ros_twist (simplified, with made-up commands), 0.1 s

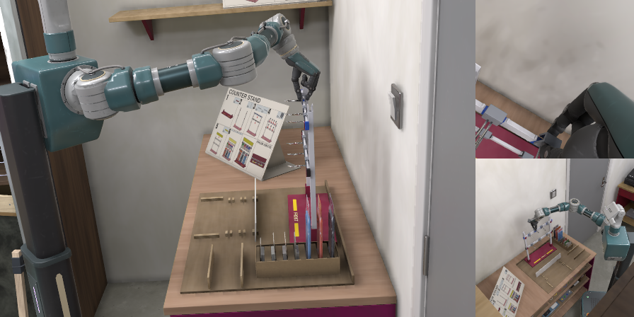R 690 -234 414, -10 10 -99, 72 -68 -14, 1, tips 15 36 124, 16 58 126, 6 45 63, -10 43 56, -22 42 51. Base. Camera -526 -1498 903, 56 75 -36, 78 -62 -8

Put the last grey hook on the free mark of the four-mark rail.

twist: {linear: {x: 0.002, y: 0.010, z: -0.045}, angular: {x: -0.05, y: -0.04, z: 0.02}}
gripper: {position: 0.000}
thumb: {thumb_x: 0.000, thumb_y: 0.000, thumb_z: 0.000}
index: {index_x: 0.000, index_y: 0.000, index_z: 0.000}
middle: {middle_x: 0.000, middle_y: 0.000, middle_z: 0.000}
ring: {ring_x: 0.000, ring_y: 0.000, ring_z: 0.000}
little: {little_x: 0.000, little_y: 0.000, little_z: 0.000}
cmd_vel: {linear: {x: 0.000, y: 0.000}, angular: {z: 0.00}}
